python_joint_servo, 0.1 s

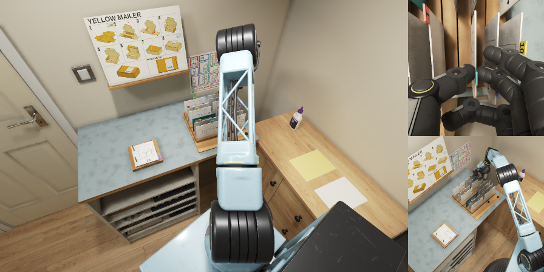R joints 40 58 -18 69 38 64 -50, 671 -563 138, 21 26 -94, 93 -36 11, 0, tips 0 -12 175, 30 19 178, 0 9 175, -30 -25 119. Torso joints 618. Camera 1 154 906, 51 -41 -76, -63 -78 0
arm.servo_j([0.690, 1.017, -0.307, 1.198, 0.671, 1.123, -0.865])
arm.gripper.move(0.000)
arm.move_thumb(0.000, -0.012, 0.175)
arm.move_index(0.030, 0.019, 0.178)
arm.move_middle(0.000, 0.009, 0.175)
arm.move_ring(-0.030, -0.025, 0.119)
torso.move(0.618)

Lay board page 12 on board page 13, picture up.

arm.servo_j([0.691, 1.021, -0.307, 1.188, 0.671, 1.128, -0.861])
arm.move_thumb(0.000, 0.001, 0.169)
arm.move_index(0.030, 0.018, 0.178)
arm.move_middle(0.000, -0.009, 0.166)
